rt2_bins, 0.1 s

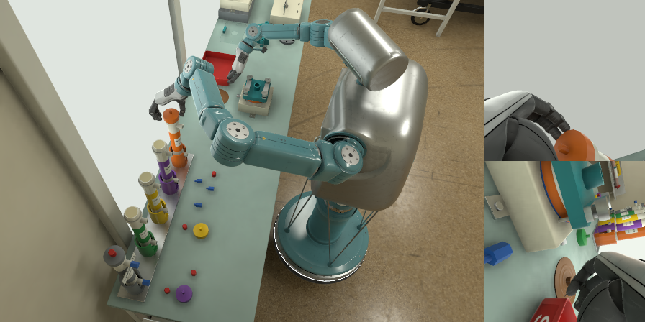R 615 -284 37, 50 9 -86, -18 98 0, 28, tips 18 16 107, 16 74 108, 6 44 74. L 631 184 285, 0 0 -100, -87 -49 0, 56, tips 15 -11 124, 21 -82 126, 4 -82 126. Base. Camera 136 873 1254, 18 -52 -83, -93 -37 3

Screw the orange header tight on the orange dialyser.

0 128 128 128 128 128 128 170 128 128 128 128 128 128 128 128 128 128 128 128 128 128 166 107 128 128 128 128 128 128 128 128 128 128 128 128
